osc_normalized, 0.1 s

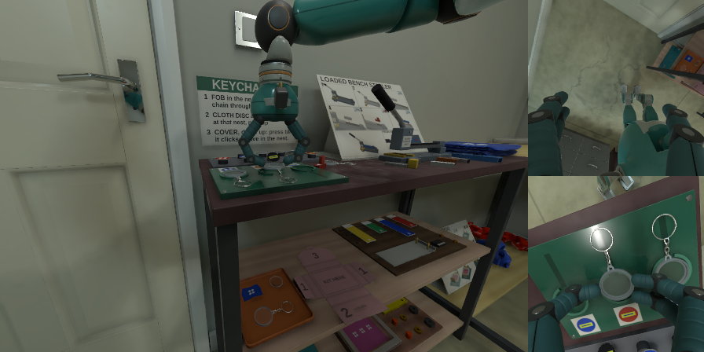R 396 -336 26, 0 0 -100, 63 78 0, 37, tips 0 -28 130, 12 26 131, -12 26 130. L 373 231 271, 0 0 -100, 0 -100 0, 126, tips 0 75 145, 12 -74 147, -12 -74 147. Base. Head -46 15. Camera 163 -67 97, 67 -69 -25, -72 -70 0

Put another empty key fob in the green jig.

[0.022, -0.008, -0.004, 0.000, 0.000, 0.000, 0.65, 0.000, 0.000, 0.000, 0.000, 0.000, 0.000, 0.000, 0.000, 0.000, 0.000, 0.000, 0.000, 0.000, 0.000, 0.000, -1.00, 0.000, 0.000, 0.000, 0.000, 0.000, 0.000, 0.000, 0.000, 0.000, 0.000, 0.000, 0.000, 0.000, 0.000]
